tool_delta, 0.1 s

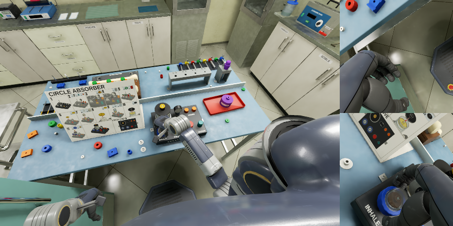R -46 667 324, 0 100 -1, -64 0 77, 58, tips 15 10 124, 24 83 125, 6 83 125, -10 40 66, -22 40 58. L -279 645 -30, 15 88 -44, 28 -47 -84, 40, tips 15 -19 124, 21 -74 125, 4 -74 126, -12 -75 122, -27 -77 109. Base. Head -18 56. Camera 738, 0 83 55, 100 0 0

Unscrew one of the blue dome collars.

R500501500500500543501t500500500i500500500m500500500r500500500l501500501 L500500500500500500501t500501500i500501500m500500500r500500500l500500500 B500500500
